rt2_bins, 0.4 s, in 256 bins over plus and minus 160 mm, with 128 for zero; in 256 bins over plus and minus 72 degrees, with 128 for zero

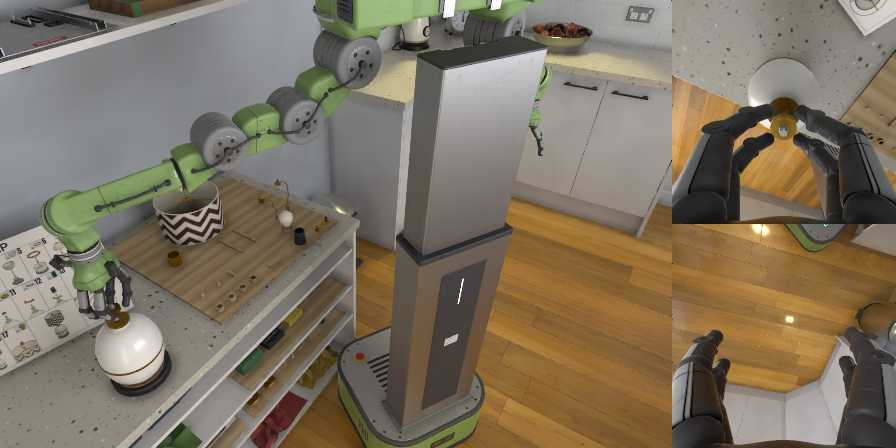R 232 -541 939, 0 0 -100, 71 71 0, 126, tips 18 -74 147, 18 74 147, -18 74 147, -18 -74 147. L 13 804 992, 0 0 -100, 82 -57 0, 21, tips 18 19 147, 18 -19 147, -18 -19 146, -18 19 146. Base. Camera -821 638 1734, 72 -32 -61, -42 -90 -3

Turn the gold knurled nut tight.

0 128 128 128 128 128 128 0 128 128 128 128 128 128 128 128 128 128 128 128 128 128 128 128 128 175 212 128 128 128 128 128 128 128 128 128 128 128 128 128 128 128
